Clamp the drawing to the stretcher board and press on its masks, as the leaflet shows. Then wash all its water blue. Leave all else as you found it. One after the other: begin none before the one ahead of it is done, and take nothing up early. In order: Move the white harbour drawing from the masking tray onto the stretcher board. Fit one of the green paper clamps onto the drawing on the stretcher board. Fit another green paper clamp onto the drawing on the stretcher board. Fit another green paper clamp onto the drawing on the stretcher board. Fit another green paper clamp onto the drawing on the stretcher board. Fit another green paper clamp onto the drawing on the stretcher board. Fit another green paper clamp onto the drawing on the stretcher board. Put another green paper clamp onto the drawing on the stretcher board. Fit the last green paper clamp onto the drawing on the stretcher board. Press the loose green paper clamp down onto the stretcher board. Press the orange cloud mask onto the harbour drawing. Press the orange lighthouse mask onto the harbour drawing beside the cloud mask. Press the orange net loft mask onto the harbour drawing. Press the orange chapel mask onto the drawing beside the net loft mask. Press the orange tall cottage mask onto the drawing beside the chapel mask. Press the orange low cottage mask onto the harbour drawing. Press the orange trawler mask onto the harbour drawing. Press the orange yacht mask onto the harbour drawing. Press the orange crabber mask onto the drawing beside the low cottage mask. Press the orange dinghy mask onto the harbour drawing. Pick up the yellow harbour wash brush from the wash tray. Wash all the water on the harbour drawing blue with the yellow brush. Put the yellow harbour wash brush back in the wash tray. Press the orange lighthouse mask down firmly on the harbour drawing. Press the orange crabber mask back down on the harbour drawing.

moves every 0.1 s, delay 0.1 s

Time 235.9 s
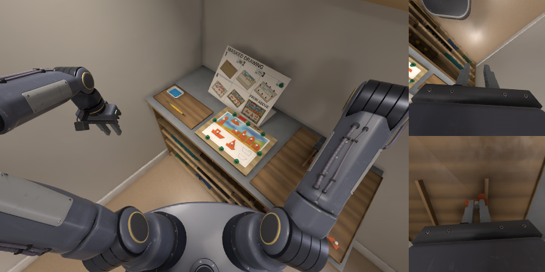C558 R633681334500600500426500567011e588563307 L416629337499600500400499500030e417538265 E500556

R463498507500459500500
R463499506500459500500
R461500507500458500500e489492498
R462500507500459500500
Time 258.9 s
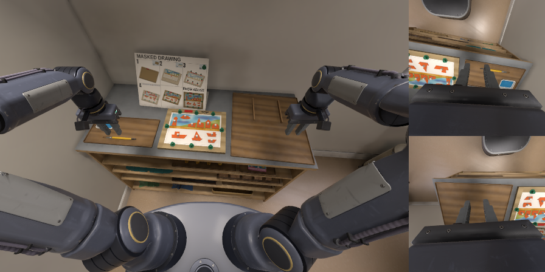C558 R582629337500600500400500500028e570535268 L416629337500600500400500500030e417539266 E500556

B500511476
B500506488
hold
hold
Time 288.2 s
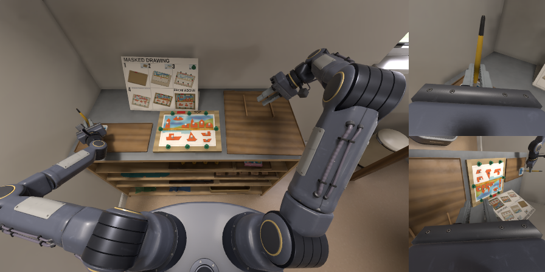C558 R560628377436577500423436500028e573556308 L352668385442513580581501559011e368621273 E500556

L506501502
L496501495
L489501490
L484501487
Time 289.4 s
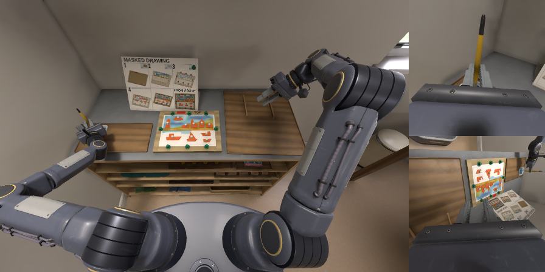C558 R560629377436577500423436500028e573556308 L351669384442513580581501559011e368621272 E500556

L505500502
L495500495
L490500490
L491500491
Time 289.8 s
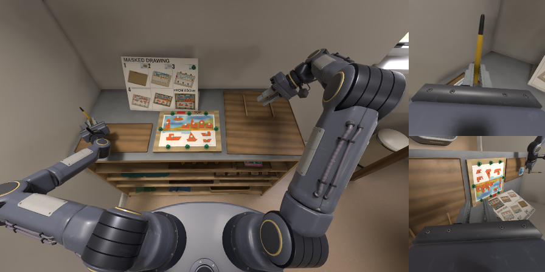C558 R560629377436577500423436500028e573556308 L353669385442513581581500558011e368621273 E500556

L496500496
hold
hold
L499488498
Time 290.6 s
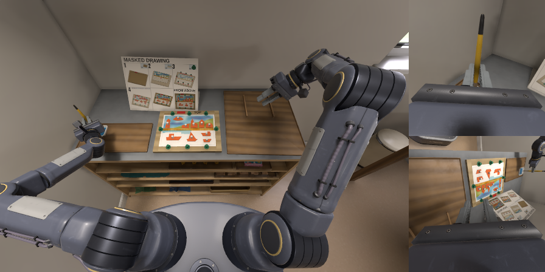C558 R560629377436577500423436500028e574556308 L352662383443514581582500557011e368615270 E500556

L550494499500507501500
L555499499500508501500
L555499499500508501500
L555499499500508501500
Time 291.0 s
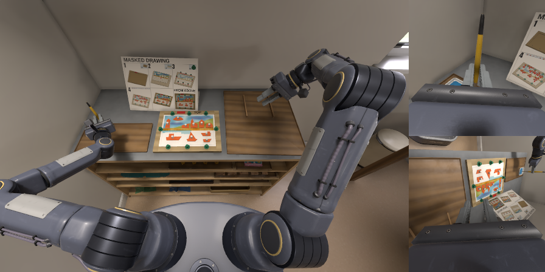C558 R560629377436577500423436500028e573556308 L372658383451513586587502549011e368613272 E500556

L555499498500508501500
L555499498500508501500e506506520
L555499499500508501500e507506522
L555499499500508501500e508508523
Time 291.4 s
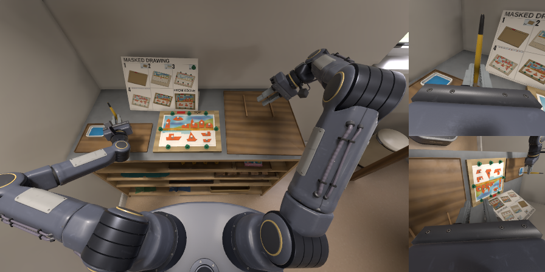C558 R560629377436577500423436500028e573556308 L398658382462513592593503537011e370616281 E500556

L554500498500508501500e510511524
L555499498500508500500e512511526
L555499498500508500500
L555499498500508501500
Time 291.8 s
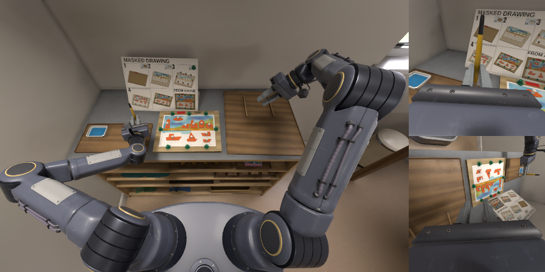C558 R560629377436577500423436500028e573556308 L418659382472513595596504528011e374619288 E500556

L556500498500509501500
L554499499500508501500
L556499498500508501500
L555499498499508501500
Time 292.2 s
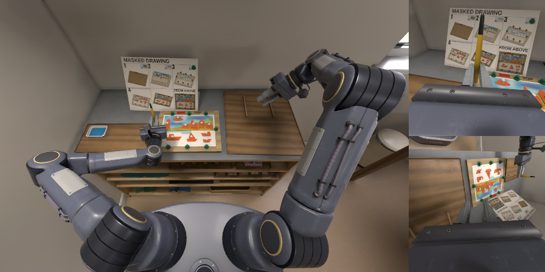C558 R560629377436577500423436500028e573556308 L442659382484513598599505516011e381625301 E500556

L553500498499508501500
L548502498500508501500
L541506498500507500500
L524513498500504500500
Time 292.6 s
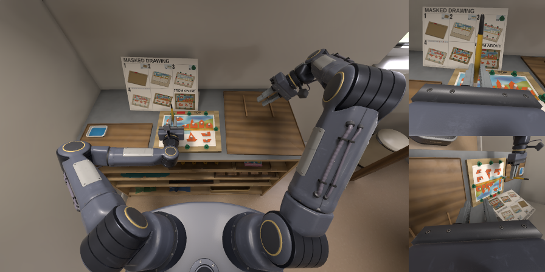C558 R560629377436577500423436500028e573556308 L464659381495513599600507504011e393630313 E500556

L509519499
L502513499
hold
hold
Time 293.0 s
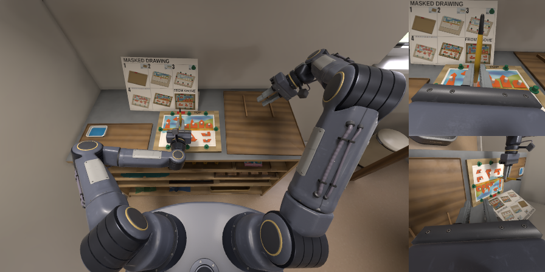C558 R560629377436577500423436500028e573556307 L471665381498513599600507501011e397635315 E500556

L499500498501500500500
L500501498502500500500
L500503497502500500500e503501502
L500504497e502502501
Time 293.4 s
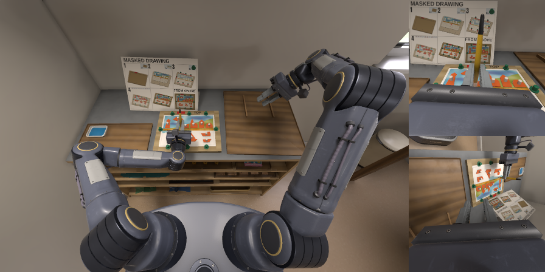C558 R560629377436577500423436500028e573556308 L471666381498512599600507501011e397636315 E500556

L497503498e500501499
L493501499
L488501499
L484501499
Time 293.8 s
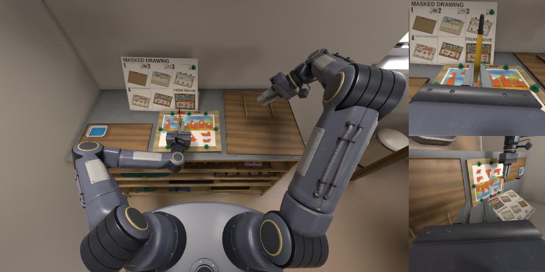C558 R560629377436576500424436500028e573556308 L469666380499511599600506500011e396635314 E500556

L483501499
L484501499
L483501499
L483501499
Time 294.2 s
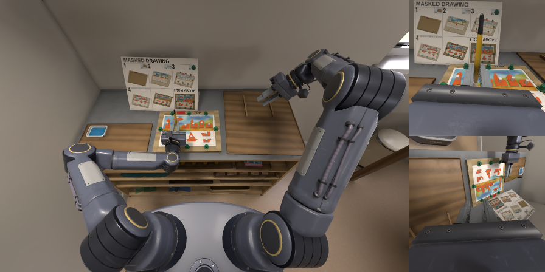C558 R560629377436576500424436500028e573556308 L463666380499511599600506501011e391632310 E500556

L483501499
L482501499
L483501499
L484501499
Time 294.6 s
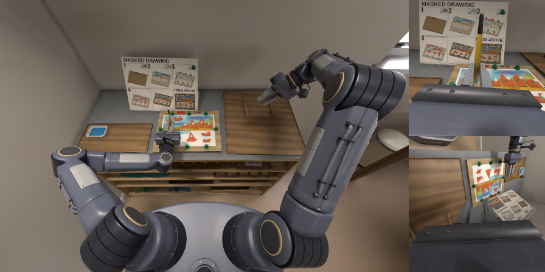C558 R560629377436576500424436500028e573556308 L457667380499511599600506501011e387630307 E500556

L483501499
L483501499
L483501499
L483501499499499500500
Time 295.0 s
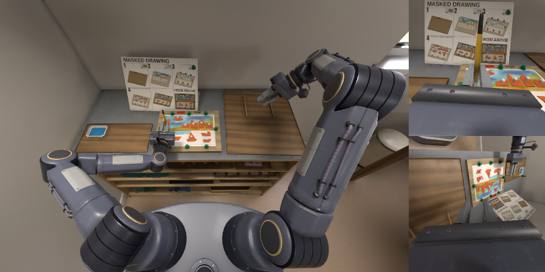C558 R560629377436577500423436500028e573556308 L451667380499511599600506500011e383628302 E500556

L485501499499499494500
L486500499500500489500
L491497500500500492500
L496494500
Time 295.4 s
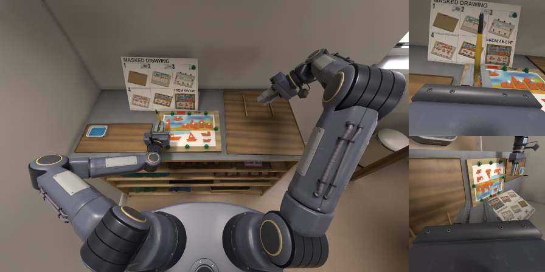C558 R560629377436577500423436500028e573556308 L445667380500511599600498501011e379627296 E500556

L500493495500500499500
L500497490500500498500
L499502491
L501506494e501505500
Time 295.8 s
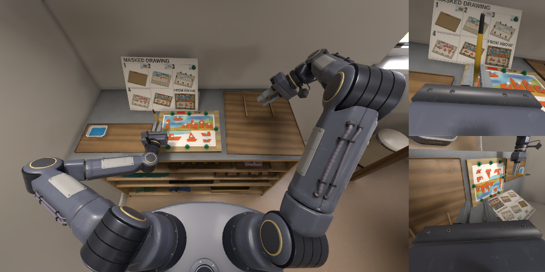C558 R560629377436577500423436500028e573556308 L443665378500512599600494501011e377626294 E500556

L504504497e503504504
L507501499e504503506
L511501499500500499500
L514501499500500500500
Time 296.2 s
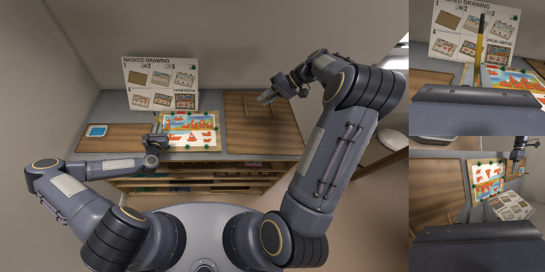C558 R560629377436577500423436500028e573556308 L445667377500511599600494501011e378627295 E500556

L515501499500500506500
L515500500499500511500
L510497501499500508500
L504494500
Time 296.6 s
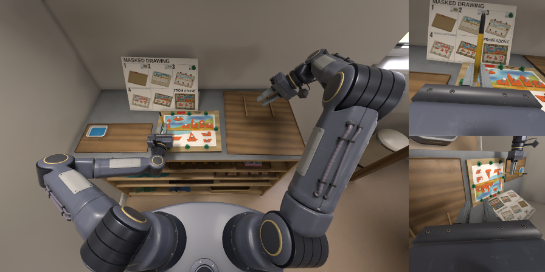C558 R560629377436577500423436500028e573556308 L450667377498511599600503502011e382629300 E500556

L501493495500501501500
L500497491500500502500
L500503492
L500506495
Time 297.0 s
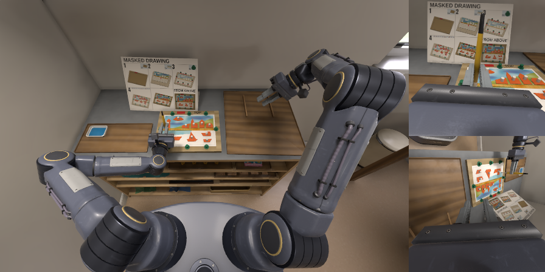C558 R560629377436577500423436500028e573556308 L451665376498512599600506501011e382628301 E500556

L497504497
L494501498
L489501499
L485501499500500500500
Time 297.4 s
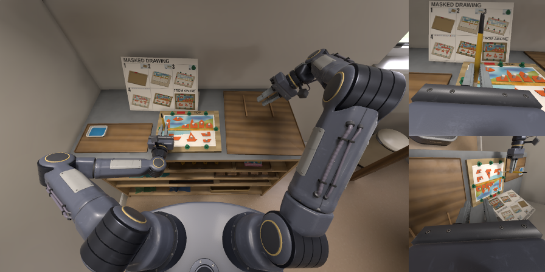C558 R560629377436577500423436500028e573556308 L450667374498511599600506501011e382629300 E500556

L484501499500500495500
L486500499499500490500
L491495501499500492500
L496488502
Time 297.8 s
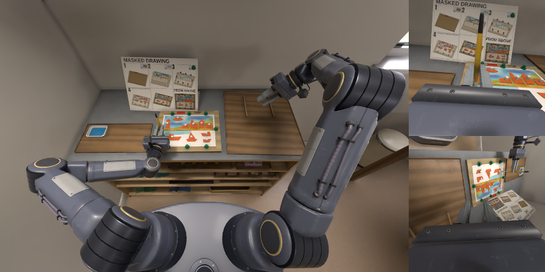C558 R560629377436577500423436500028e573556308 L444667374499511599600496501011e377627293 E500556

L496480500500498499500
L489476498500496500500e497479498
L471484501500491501500e494481493
L453493505500486501500
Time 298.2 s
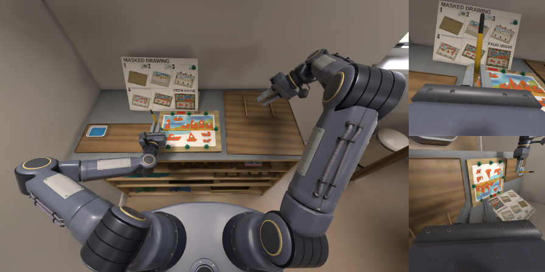C558 R560629377436577500423436500028e573556308 L442660375497512599600495503011e376621292 E500556

L445499507500484501500
L443499506500483501500
L444499506500483502500
L444499506500483502500
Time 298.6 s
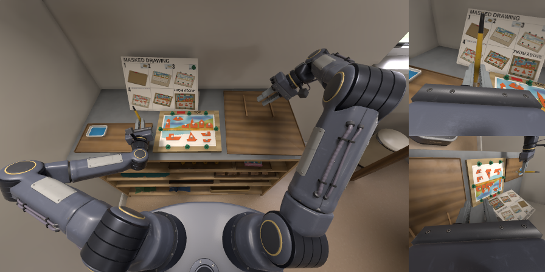C558 R560629377436577500423436500028e573556308 L417658378472512595596497528011e372617286 E500556

L443499507500483501500
L444499506500483501500
L450499505500485501500
L460499504500488501500
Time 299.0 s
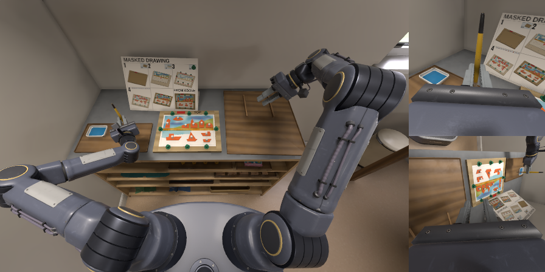C558 R560629377436577500423436500028e573556308 L395658381452512587588499548011e371616283 E500556

L476499502500492501500
hold
hold
hold
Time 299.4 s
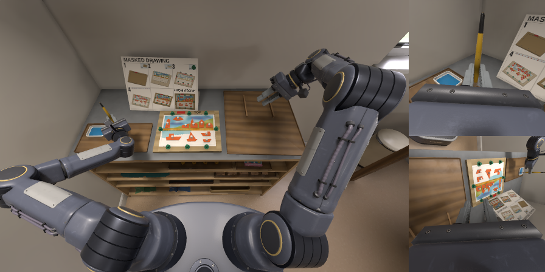C558 R560629377436577500423436500028e573556308 L384658382442511580581500559011e371616283 E500556

hold
L488500500
L474501500
L464501500
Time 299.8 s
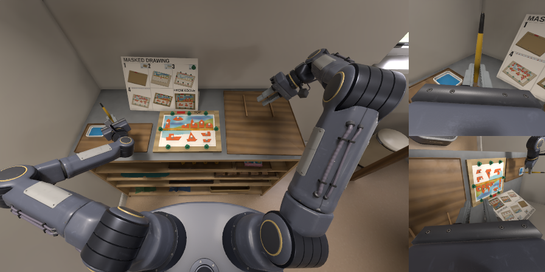C558 R560629377436577500423436500028e573556308 L382659382442511580581500559011e371616282 E500556

L460502500
L458502501
L457502500e497493489
L459504500e497495489
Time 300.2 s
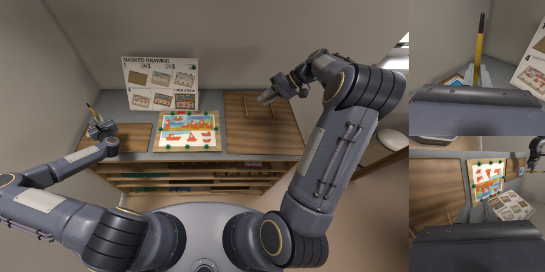C558 R560629377436577500423436500028e573556308 L366660383442511580581500559011e369614276 E500556

L464507500
L477515500
L492520499
L499519498
